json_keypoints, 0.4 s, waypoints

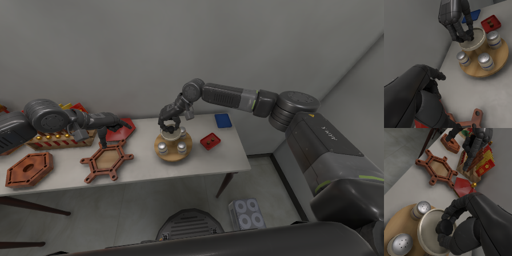R 474 48 167, 0 0 -100, 8 100 0, 24, tips 15 28 124, 24 67 125, 6 67 125, -10 40 61, -21 39 55. L 425 258 203, 0 0 -100, -74 67 0, 72, tips 15 12 123, 16 -106 124, 7 -44 74, -10 -40 66, -22 -39 60. Base. Head -6 50. Camera 73 -6 653, 63 -6 -78, -10 -99 0
{"right": {"points": [474.0, 48.7, 286.8, 472.4, 26.5, 166.9, 476.0, 70.1, 166.8], "thumb": [15.4, 28.0, 124.2], "index": [24.1, 66.6, 125.4], "middle": [5.8, 66.8, 124.9], "ring": [-9.6, 40.4, 61.0], "little": [-20.6, 39.4, 54.9]}, "left": {"points": [424.5, 258.2, 323.3, 390.7, 289.1, 203.1, 459.1, 227.2, 203.4], "thumb": [14.9, 12.5, 122.9], "index": [15.5, -105.6, 123.6], "middle": [6.5, -43.9, 74.4], "ring": [-10.1, -40.0, 66.1], "little": [-21.6, -38.6, 59.8]}, "base": [0.0, 0.0, 0.000], "head": [-0.100, 0.876]}

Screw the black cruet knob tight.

{"right": {"points": [474.9, 49.1, 287.2, 467.1, 36.6, 167.2, 482.8, 61.4, 167.2], "thumb": [16.7, 41.8, 120.3], "index": [22.9, 59.1, 123.5], "middle": [6.0, 60.9, 123.0], "ring": [-9.6, 41.3, 57.0], "little": [-21.0, 40.4, 52.3]}, "left": {"points": [424.7, 258.7, 322.9, 391.0, 289.4, 202.8, 459.1, 227.8, 203.0], "thumb": [15.6, 12.3, 123.6], "index": [15.6, -105.7, 123.6], "middle": [6.5, -43.9, 74.5], "ring": [-10.2, -40.1, 65.5], "little": [-21.3, -38.6, 59.8]}, "base": [0.1, 0.0, 0.000], "head": [-0.099, 0.874]}
